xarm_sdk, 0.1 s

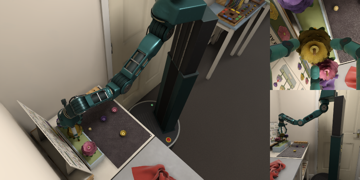R 625 221 228, 0 0 -100, -91 42 0, 62, tips 0 -39 152, 34 19 152, -34 20 152. Base. Camera 535 765 1249, -23 -53 -81, -94 34 5
arm.set_servo_cartesian([625.3, 221.5, 227.9, -180.0, 0.0, -114.6])
arm.set_gripper_position(354)
arm.move_thumb(0.0, -39.1, 152.1)
arm.move_index(33.7, 19.4, 152.5)
arm.move_middle(-33.9, 19.6, 152.4)
base.move(0.0, 0.0, 0.0)

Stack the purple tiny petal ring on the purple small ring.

arm.set_servo_cartesian([604.0, 210.1, 244.7, -180.0, 0.0, -114.6])
arm.set_gripper_position(305)
arm.move_thumb(0.0, -35.5, 152.1)
arm.move_index(29.9, 16.6, 152.5)
arm.move_middle(-30.1, 17.7, 152.4)
